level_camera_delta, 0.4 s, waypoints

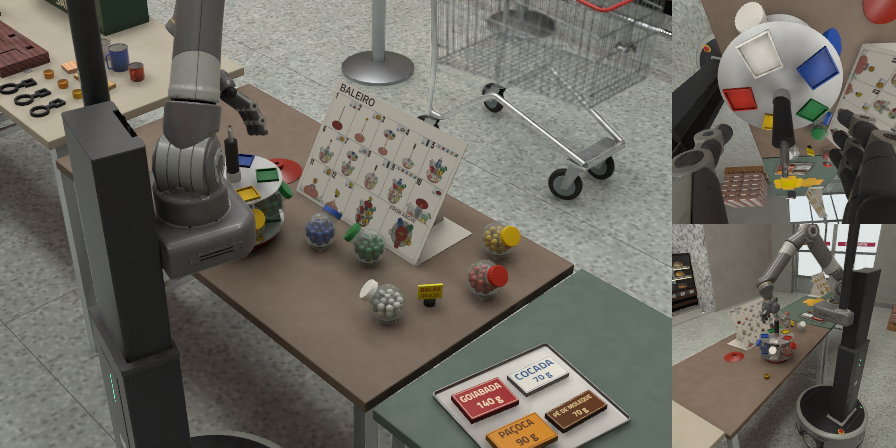R -269 1218 2079, 30 90 -30, 79 -6 61, 138, tips 0 -82 176, 30 79 178, 0 79 178, -30 79 178. Base. Camera 1493, -1 58 82, 100 1 0

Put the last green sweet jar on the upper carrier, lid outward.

R538483489504485505473t500511500i500483500m500482500r500482500
